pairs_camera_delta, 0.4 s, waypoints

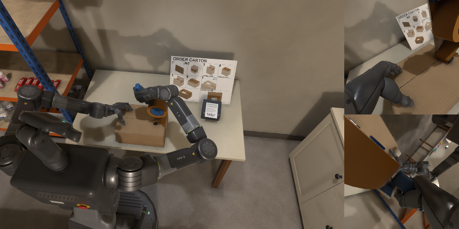R -173 -135 1185, -44 -57 70, -76 65 4, 0, tips 35 61 104, 20 35 72, 6 33 72, -9 29 69, -22 29 69. L -264 11 1329, 33 59 74, -32 80 -50, 89, tips 17 3 125, 21 -100 126, 4 -102 125, -11 -101 121, -27 -100 105. Base. Camera 2047, 0 -57 -82

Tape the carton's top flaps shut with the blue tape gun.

R: position x=-19 y=+0 z=+8 rotation rx=-0.1 ry=+0.1 rz=-0.1 thumb thumb_x=-1 thumb_y=+4 thumb_z=-2 index index_x=+1 index_y=+10 index_z=-18 middle middle_x=-1 middle_y=+12 middle_z=-15 ring ring_x=-2 ring_y=+10 ring_z=-23 little little_x=+0 little_y=+9 little_z=-25 | L: position x=+6 y=+12 z=-25 rotation rx=+0.1 ry=+4.9 rz=+0.9 grip=+5 thumb thumb_x=-2 thumb_y=+5 thumb_z=-2 index index_x=+0 index_y=+0 index_z=+0 middle middle_x=+0 middle_y=+1 middle_z=+0 ring ring_x=-2 ring_y=+0 ring_z=+0 little little_x=+0 little_y=-1 little_z=-1 | base forward=+0 left=+0 turn_left=+0.0
